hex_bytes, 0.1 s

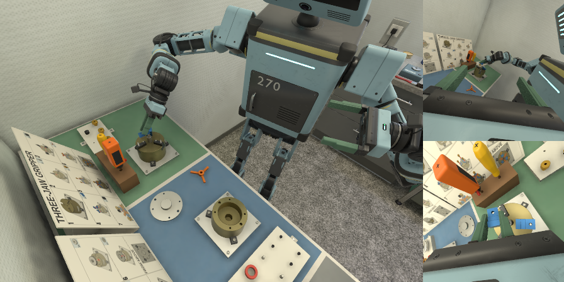R -227 602 603, -40 77 -49, -43 31 85, 24. L 319 353 407, -92 7 39, 37 -23 90, 110. Base. Camera 771, 4 73 68, 100 -5 0

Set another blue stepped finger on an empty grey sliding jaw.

7F68158577C184B6C3FE1800800800800800800000800800800
